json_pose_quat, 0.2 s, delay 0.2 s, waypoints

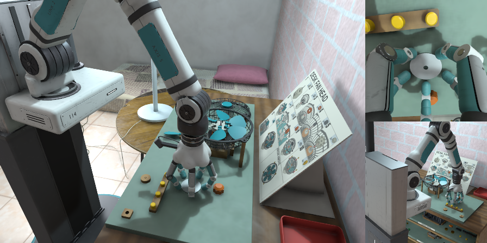R 532 -7 34, 0 0 -100, 76 65 0, 59, tips 0 -38 147, 36 -12 147, 22 30 146, -22 30 146, -36 -12 147. Base. Camera 731 -505 567, -35 78 -52, 91 41 0
{"arm": {"position": [0.532, -0.007, 0.034], "rotation": [0.000, -0.417, -0.909, 0.001], "gripper": 0.059, "thumb": [0.000, -0.038, 0.147], "index": [0.036, -0.012, 0.147], "middle": [0.022, 0.030, 0.146], "ring": [-0.022, 0.030, 0.146], "little": [-0.036, -0.012, 0.147]}, "base": [0.000, 0.000, 0.000]}

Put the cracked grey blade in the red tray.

{"arm": {"position": [0.532, -0.007, 0.045], "gripper": 0.063, "thumb": [0.000, -0.039, 0.147], "index": [0.037, -0.013, 0.147], "middle": [0.023, 0.032, 0.146], "ring": [-0.023, 0.032, 0.147], "little": [-0.038, -0.012, 0.147]}}
